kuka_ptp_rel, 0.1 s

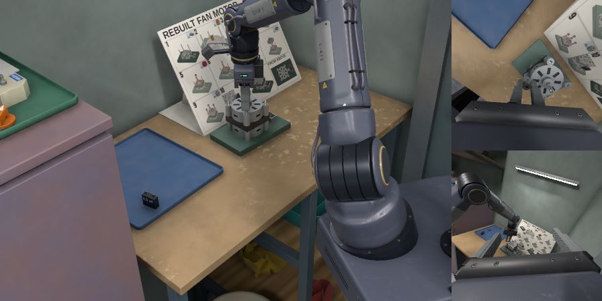R joints 11 -26 5 119 71 62 62, 349 -121 489, 55 83 -7, 78 -48 39, 110. L joints -32 46 -56 86 20 61 50, 521 265 130, 0 0 -100, 95 -30 0, 16. Torso joints 570. Base. Camera -668 588 857, 80 -18 -58, -25 -97 -5

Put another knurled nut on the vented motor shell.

L: PTP_REL {A1 0.21, A2 0.25, A3 0.20, A4 0.09, A5 0.15, A6 -0.35, A7 -0.07}
L: GRIP(9.6)
